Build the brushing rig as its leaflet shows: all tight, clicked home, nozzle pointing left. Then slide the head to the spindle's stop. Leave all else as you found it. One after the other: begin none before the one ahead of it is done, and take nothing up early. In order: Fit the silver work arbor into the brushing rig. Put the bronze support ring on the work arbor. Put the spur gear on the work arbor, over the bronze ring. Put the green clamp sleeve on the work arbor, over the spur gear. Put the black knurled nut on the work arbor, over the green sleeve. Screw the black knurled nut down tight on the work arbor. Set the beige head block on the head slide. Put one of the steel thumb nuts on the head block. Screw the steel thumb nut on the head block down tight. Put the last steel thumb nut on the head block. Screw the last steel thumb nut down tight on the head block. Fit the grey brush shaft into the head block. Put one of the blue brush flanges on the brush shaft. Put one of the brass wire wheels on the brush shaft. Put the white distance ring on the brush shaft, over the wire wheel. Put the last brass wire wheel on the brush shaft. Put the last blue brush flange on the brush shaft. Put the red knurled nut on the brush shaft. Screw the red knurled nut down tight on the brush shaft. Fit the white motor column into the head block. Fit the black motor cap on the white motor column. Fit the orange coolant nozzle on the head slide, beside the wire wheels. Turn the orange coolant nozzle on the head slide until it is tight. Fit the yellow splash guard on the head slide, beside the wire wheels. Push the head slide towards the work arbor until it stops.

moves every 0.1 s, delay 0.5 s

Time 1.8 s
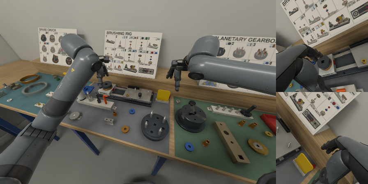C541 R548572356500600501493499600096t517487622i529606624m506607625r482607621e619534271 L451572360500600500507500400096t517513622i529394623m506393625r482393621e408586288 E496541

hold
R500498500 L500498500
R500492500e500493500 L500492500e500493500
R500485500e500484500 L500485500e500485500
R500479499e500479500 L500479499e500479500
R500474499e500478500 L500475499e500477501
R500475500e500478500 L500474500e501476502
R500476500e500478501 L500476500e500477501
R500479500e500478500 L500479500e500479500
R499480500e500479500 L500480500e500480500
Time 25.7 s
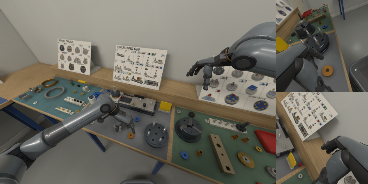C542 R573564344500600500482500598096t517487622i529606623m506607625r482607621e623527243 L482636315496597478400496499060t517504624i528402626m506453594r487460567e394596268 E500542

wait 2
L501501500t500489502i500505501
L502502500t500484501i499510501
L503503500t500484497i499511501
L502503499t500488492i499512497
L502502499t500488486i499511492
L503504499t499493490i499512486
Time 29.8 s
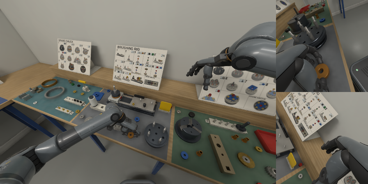C542 R573564344500600500482500598096t517487622i529606623m506607625r482607621e623527242 L489651313496597478400496499020t516479607i526429609m506456567r487459559e400602268 E500542

hold
hold
L497489505
L494479513500499500500
L489475525500494500500
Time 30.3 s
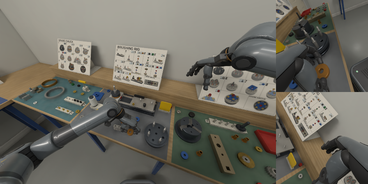C542 R573564344500600500482500598096t517487622i529606623m506607625r482607621e623526243 L489640313496597478400496499020t517479607i526429609m506456564r487458557e398599270 E500542

L484477536500489500500
L481479542500488500500
L480482543500489500500
L480482544501489500500
L480482544501489500500
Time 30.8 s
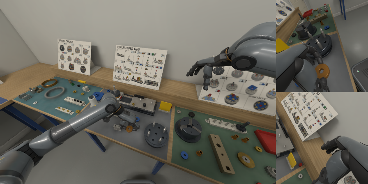C542 R573564344500600500482500598096t517487622i529606623m506607625r482607621e623527243 L487635317497597478400496498020t517479607i526429609m506455563r486458556e398597272 E500542

L480482544500489500500
L480483543500489500500
L480482543501489500500
L480482543501489501500
L480482543501489501500
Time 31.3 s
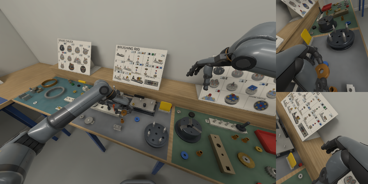C542 R573564344500600500482500598096t517487622i529606623m506607625r482607621e623526242 L477624340502598478403496476020t517479607i526429609m506455563r486458556e398592278 E500542

L480482544501489500500
L480482544501489500500
L481482543501489500500
L481485542501488500500
L481489541501488500500
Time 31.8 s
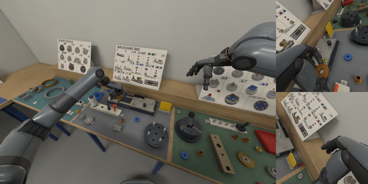C542 R573564344500600500482500598096t517487622i529606623m506607625r482607621e623526242 L466615364506597478410496457020t517479607i526429609m506455563r486458556e402585287 E500542

L485499532501492501500
L491507520501496501500
L496508509
hold
L500500500
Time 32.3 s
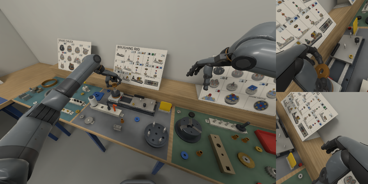C542 R573564344500600500482500598096t517487622i529606623m506607625r482607621e623526242 L456607385510597480419496441020t517479607i526429609m506455563r486458556e410576298 E500542

L500499500501500500500
L501501500
L500507501501500500500
L500512501502500501500
L500512501
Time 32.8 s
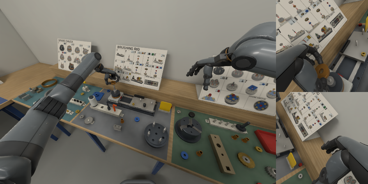C542 R573564344500600500482500598096t517487622i529606623m506607625r482607621e623527242 L452608395511598481424496435020t517479607i526429609m506455563r486458556e416571302 E500542

L500509500
L500508500
L500507500
L500504500
hold
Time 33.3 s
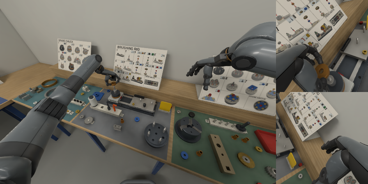C542 R573564344500600500482500598096t517487622i529606623m506607625r482607621e623526242 L452612395510598483424497435020t517479608i526429609m506455563r486458556e416573302 E500542

hold
hold
L500509500
L500519500
L500523500
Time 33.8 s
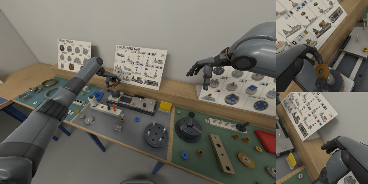C542 R573564344500600500482500598096t517487622i529606623m506607625r482607621e623527242 L452615395510598484424497435020t517479608i526429609m506455563r486458556e417574302 E500542

L500520500
L500515500
L500510500
L500505500
hold
hold
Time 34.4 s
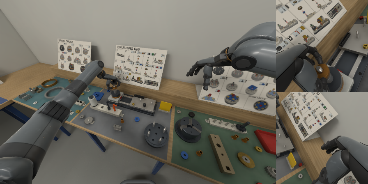C542 R573564344500600500482500598096t517487622i529606623m506607625r482607621e623527243 L452622395510598484424497435020t517479608i526429609m506455563r486458556e418576301 E500542

hold
L500501500t502494499i500506498
Lt499500500i500501500
L500500500t500501500i500499500
L500498500t500502500i500499500
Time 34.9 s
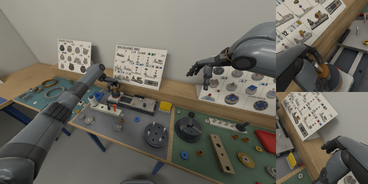C542 R573564344500600500482500598096t517487622i529606623m506607625r482607621e623527243 L452626396510598484424497435020t517479607i526429609m506455563r486458556e419578302 E500542

L500487500t500503500i500498500
L500472500t500503500i500498500
L500458500t500504500i500495500m500501504r500501504e492483502
L499451498t500502500i500497500m500500506r500502506
L493455490500497500500t501506505i501493505m500500506r500502507
L486467479501494501500t501510512i501489513m500500506r500501506
L477490469502491502500t500513515i500489514m500501505r500500504
L472511462502489503500m500501504
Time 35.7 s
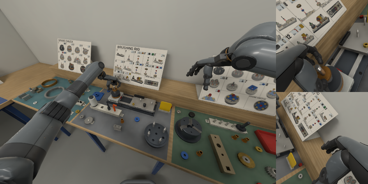C542 R573564344500600500482500598096t517487622i529606623m506607625r482607621e623526242 L452621395510598484424497435025t517482608i526426609m506455563r486458556e418576301 E500542

L470522458501488503500i500497503r500500501
L471523458501487502500r500500501
L472523459502487502500
L472523459502488503500
L472523459502488503500
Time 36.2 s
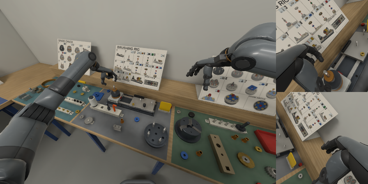C542 R573565344500600500482500598096t517487622i529606623m506607625r482607621e623526242 L448602390510599486428497430040t517491617i527414619m506456572r487460565e404575294 E500542

L472523459502488503500
L472522459501488503500e482491448
L473522460501488503500
L473522461502488503500
L475521463502489503500
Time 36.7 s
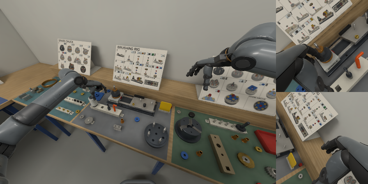C542 R573564344500600500482500598096t517487622i529606623m506607625r482607621e623527242 L431614366507600493449498414049t517498624i528409625m506456574r487460567e384582266 E500542

L480517471501491502500
L485512480500494501500
L492506490500497501500
L498503497
hold
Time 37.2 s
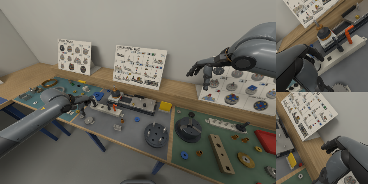C542 R573564344500600500482500598096t517487622i529606623m506607625r482607621e623527243 L417625346503600498468499405049t517498624i528409625m506456574r487460567e376578237 E500542

hold
hold
Lt500502500i500497501m500500505
Lt500506500i501493501m500497521
Lt500511499i501488499m500477541
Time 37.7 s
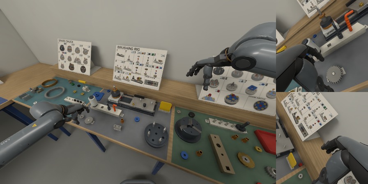C542 R573564344500600500482500598096t517487622i529606623m506607625r482607621e623527243 L409631335500600501480501402049t517498624i528409625m506456574r487460567e377579225 E500542

Lt500512498i501489498m500445543
Lm500447527
Lm500463509
Li500499500m500482500
Lm500491499
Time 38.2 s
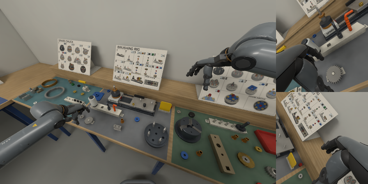C542 R573564344500600500482500598096t517487622i529606623m506607625r482607621e623527243 L409631335500600500480500402056t516502624i528403626m506456589r487460567e377579225 E500542

hold
hold
hold
hold
L501503501t500491502i500504501m500504500
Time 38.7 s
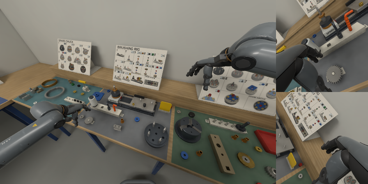C542 R573564344500600500482500598096t517487622i529606623m506607625r482607621e623527243 L409631335500600500480500402096t516512622i529394623m506398626r487460567e377579225 E500542

L502508503t500489502i499510501m500510500
L505516507i499511500m500512500
L506524510t500495500m500511500
L505527509t500497500i500501499m500505500
L503527505t500497500i500501500m500503500
L502521502t500497500i500503500m500502500
L501514500t500499500i500501500m500501500
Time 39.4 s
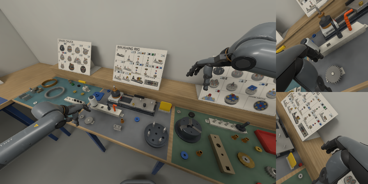C542 R573564344500600500482500598096t517487622i529606623m506607625r482607621e623527243 L409633335500600500479500402090t516506624i528401626m506397624r487460567e377579226 E500542

L500511499
L499510500
L500507500
hold
hold
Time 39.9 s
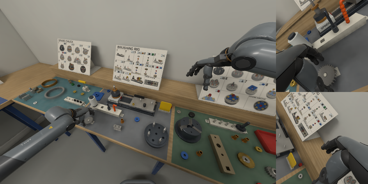C542 R573564344500600500482500598096t517487622i529606623m506607625r482607621e623526242 L412645339500600500479500402074t517499624i528408625m506408624r487460567e380587230 E500542

hold
L500500499t501499500m500499501
L500498499t501498500i500503500m500503501
L500497500t500496500i499506500m500505500
Lt500496500
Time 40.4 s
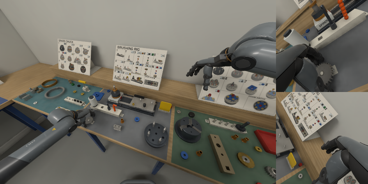C542 R573564344500600500482500598096t517487622i529606623m506607625r482607621e623527243 L412649339500600501479500402074t516499624i528408625m506409624r487460567e381589230 E500542

Lt500496500i499505500m500505500
Lt500496500i499505500m500505500
Lt500496500i499505500m500505500
Lt500496500i500505500m500505500
Lt500501500i500501500m500501500
Lt500494500i500503500m500503499r500500499
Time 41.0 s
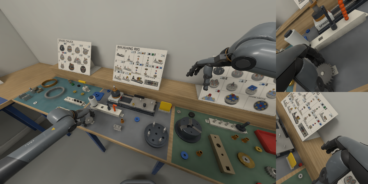C542 R573564344500600500482500598096t517487622i529606623m506607625r482607621e623527243 L412648339500600500479500402065t517495624i527414625m506413625r487460567e380588230 E500542

Lt500486500i500506500m500506499r500500497
Lt501480498i499508499m500508498
Lr500500497
Lt501481498i499510499m500510498r500500497
Lm500511498r500500497
